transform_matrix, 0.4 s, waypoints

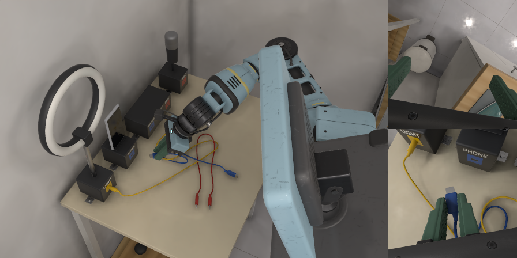R 529 -293 924, 56 18 -81, 30 -95 -1, 16. L 289 321 1153, 0 0 -100, 0 100 0, 110. Base. Camera 286 466 2024, 11 -62 -78, -98 -17 0
right matrix: 0.769 0.301 0.564 0.529 0.240 -0.953 0.183 -0.293 0.593 -0.005 -0.805 0.924; gripper: 0.016
left matrix: -1.000 0.000 0.001 0.289 0.000 1.000 0.001 0.321 -0.001 0.001 -1.000 1.153; gripper: 0.110
base: 0.000 0.000 0.000

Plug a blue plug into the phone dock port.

right matrix: 0.789 -0.166 0.591 0.571 -0.137 -0.986 -0.093 -0.301 0.598 -0.008 -0.801 0.892; gripper: 0.008
left matrix: -1.000 0.000 0.000 0.289 0.000 1.000 0.000 0.321 0.000 0.000 -1.000 1.153
